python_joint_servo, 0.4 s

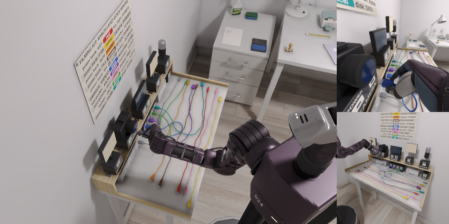R joints -10 12 48 102 -30 -79 117, 206 -587 943, 35 -53 -77, -84 -54 -1, 5, tips 12 27 104, 13 54 105, 6 36 57, -8 33 51, -16 31 48. Torso joints 824. Base. Camera 510 113 2048, -32 -53 -78, -85 52 0
arm.servo_j([-0.175, 0.210, 0.837, 1.784, -0.518, -1.375, 2.036])
arm.gripper.move(0.005)
arm.move_thumb(0.012, 0.027, 0.104)
arm.move_index(0.013, 0.054, 0.105)
arm.move_middle(0.006, 0.036, 0.057)
arm.move_ring(-0.008, 0.033, 0.051)
arm.move_little(-0.016, 0.031, 0.048)
torso.move(0.824)
base.move(0.000, 0.000, 0.000)

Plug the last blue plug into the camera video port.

arm.servo_j([-0.182, 0.229, 0.852, 1.763, -0.453, -1.321, 2.021])
arm.gripper.move(0.000)
arm.move_thumb(0.014, 0.045, 0.097)
arm.move_index(0.016, 0.034, 0.098)
arm.move_ring(-0.009, 0.034, 0.051)
arm.move_little(-0.016, 0.031, 0.047)
